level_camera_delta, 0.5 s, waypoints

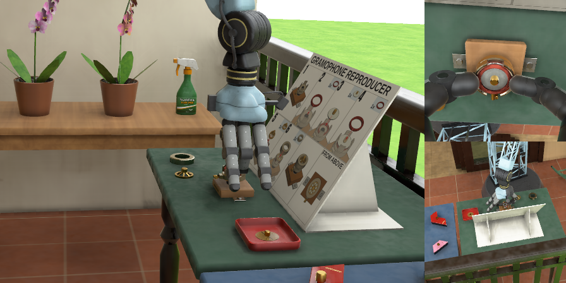R 68 402 1282, -1 100 0, 22 0 -98, 33, tips 0 -30 158, 30 118 163, 0 26 160, -30 115 165. Camera 453, 1 26 96, 100 -5 0

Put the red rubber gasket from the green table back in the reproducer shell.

R500496500499500500504t500498500i500500500m500502500r500501500
